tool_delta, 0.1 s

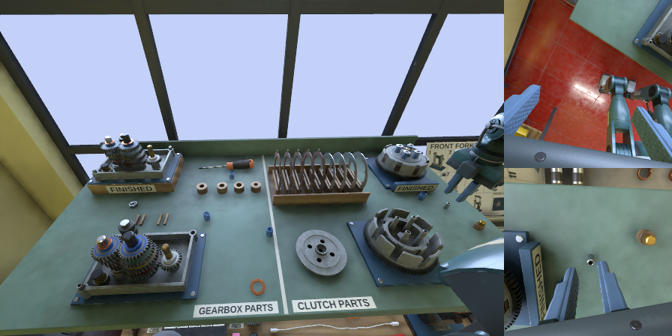R 583 433 440, -1 100 1, 31 1 -95, 24. L -445 221 60, 0 100 -1, 94 0 34, 110. Base. Head -20 38. Camera 491, 0 61 79, 100 0 0

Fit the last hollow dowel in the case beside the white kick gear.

R499503519500500500500 L500500500 B500500500
